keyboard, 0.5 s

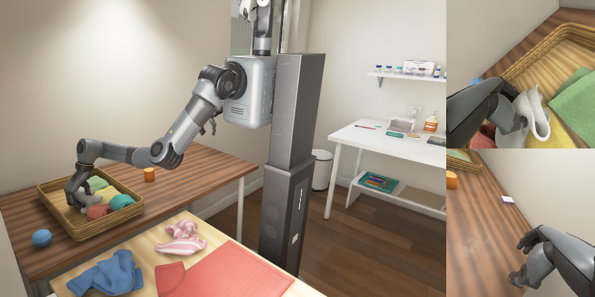R -79 492 1530, 6 100 -2, -96 7 28, 50, tips 17 14 124, 27 80 125, 6 80 125, -16 80 121. L -547 600 962, 19 96 21, 67 -28 69, 20, tips 13 -29 123, 25 -64 124, 6 -66 125, -14 -61 122. Base. Camera 1378, 1 36 93, 100 -2 0

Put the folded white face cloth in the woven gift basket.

L> a1 r2 s1 k1 x15
